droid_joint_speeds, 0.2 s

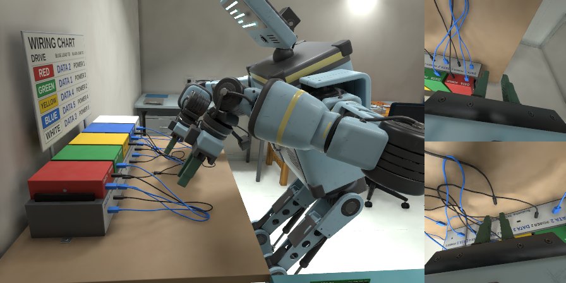R joints 106 16 -87 110 50 -98 98, 504 -24 904, 50 -7 -87, 14 99 0, 20. L joints 103 87 -65 131 75 -78 45, 451 391 1002, 49 1 -87, 0 100 1, 28. Torso joints 402. Base. Camera 458 948 1288, -11 -93 -34, -99 10 5

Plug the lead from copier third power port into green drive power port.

[-0.22, -0.05, -0.13, -0.41, -0.27, 0.27, -0.08, 0.82, 0.00, 0.00, 0.00, 0.00, 0.00, 0.01, 0.00, 0.75, 0.001, 0.000, 0.000, 0.00]
